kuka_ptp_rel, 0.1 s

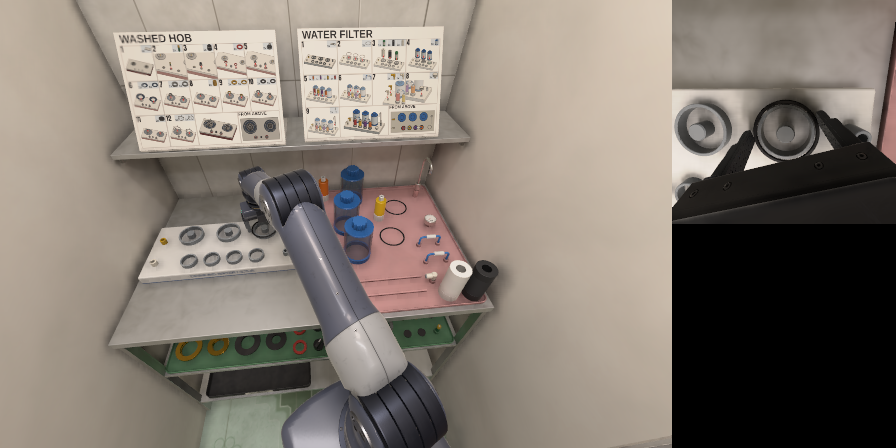R joints -5 68 42 -2 58 8, 737 59 67, 21 -1 -98, -4 -100 0, 91. Torso joints 509. Base. Camera 16 119 738, 64 -30 -70, -43 -90 0

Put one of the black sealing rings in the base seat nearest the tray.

PTP_REL {A1 0.06, A2 0.33, A3 0.06, A4 0.01, A5 -0.39, A6 -0.05}
GRIP(80.3)
